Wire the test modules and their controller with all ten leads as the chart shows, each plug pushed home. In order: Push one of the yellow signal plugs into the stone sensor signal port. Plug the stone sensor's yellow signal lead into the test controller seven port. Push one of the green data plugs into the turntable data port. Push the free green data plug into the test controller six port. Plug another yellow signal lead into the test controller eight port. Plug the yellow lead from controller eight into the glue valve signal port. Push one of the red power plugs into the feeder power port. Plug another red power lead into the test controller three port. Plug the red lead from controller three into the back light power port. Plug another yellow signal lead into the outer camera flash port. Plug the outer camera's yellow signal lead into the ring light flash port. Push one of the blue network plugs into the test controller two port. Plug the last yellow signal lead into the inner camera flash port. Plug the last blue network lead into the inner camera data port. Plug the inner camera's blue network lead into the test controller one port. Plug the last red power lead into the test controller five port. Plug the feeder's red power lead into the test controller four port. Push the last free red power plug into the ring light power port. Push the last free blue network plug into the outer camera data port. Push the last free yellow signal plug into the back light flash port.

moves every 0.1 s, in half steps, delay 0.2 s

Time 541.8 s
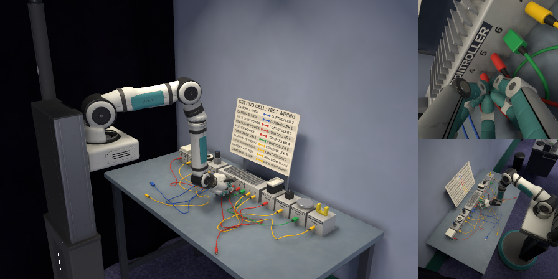C520 R524723687553551568435576494006t500489647i512496647m507509647r493509647l488496647e478590638

R506498505515510479500
R509496508512508484500m486496493
R515492508r514493492
R517490509
R522490510m485495493
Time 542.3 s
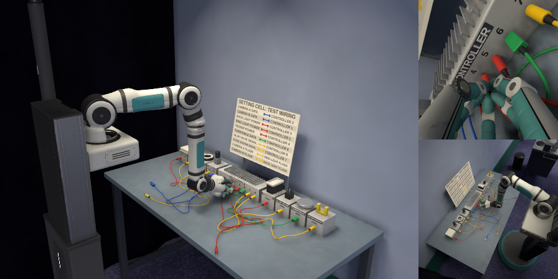C520 R524723687560542568442581502007t500489647i512496647m507509647r493510647l488496647e478595640

R523490514r514492491
R525488515
Rm484494492
Rm483493491r515489490
R512492507
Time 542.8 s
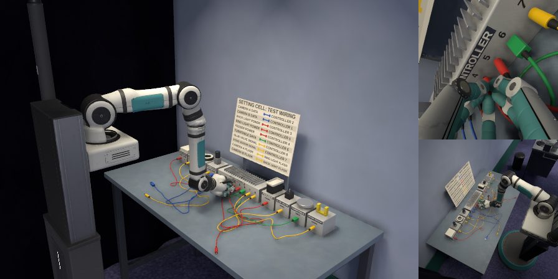C520 R526722688560542568441581501008t500490647i512496647m508510648r493511648l488497647e478595640

R507494502m482492491r515488490
R500498500r515488489
R497498497m482493490r516488489
Rm482493490
hold
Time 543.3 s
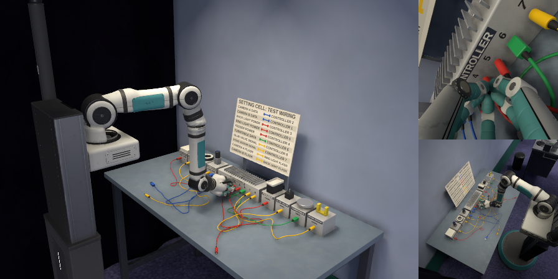C520 R526722688560541568442582502006t500489647i512496647m507508648r492509647l488496647e478595640

Rr517489488
Rm481494489
hold
R499496498r518489488
Rr518489487
R502496501
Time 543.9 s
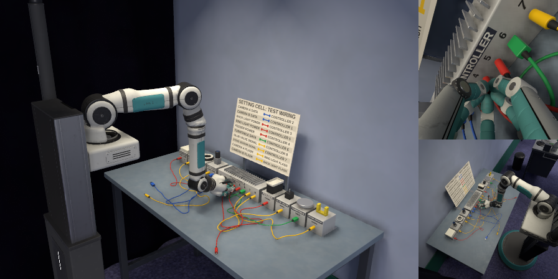C520 R526722688561541568443582502006t500489647i512496647m507508647r492509647l488496647e478596640

R507496502m480494488r519489487
R510494505
R513494509
R516494510r519489486
R516494510m479494488r520488486
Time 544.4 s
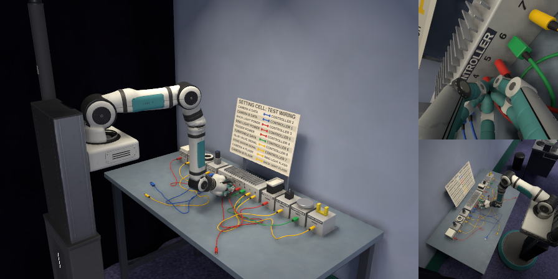C520 R526722688560541568442582502006t500489647i512496647m508508647r492509647l488496647e478595640

R516492510
R515492508
R507494504
R502496499m478493487r521488485
R496498495
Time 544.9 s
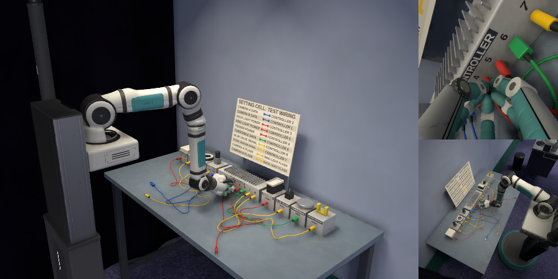C520 R526722688560542568442581502007t500489647i512496647m508509647r492509647l488496647e478595640

R494498493
R494496493m477493487r522488485
hold
Rr522487484
R494498495r523487484
